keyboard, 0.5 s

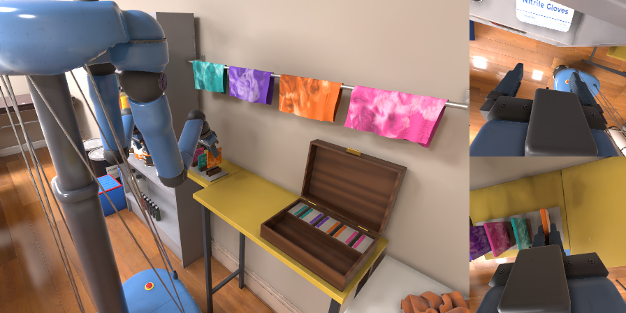R -97 571 1194, 30 91 29, 69 0 -73, 12. L -509 641 1390, 17 97 19, 75 0 -66, 94. Base. Camera 693, 0 44 90, 100 -1 0

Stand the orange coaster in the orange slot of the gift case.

R> d56 r29 s54 x12
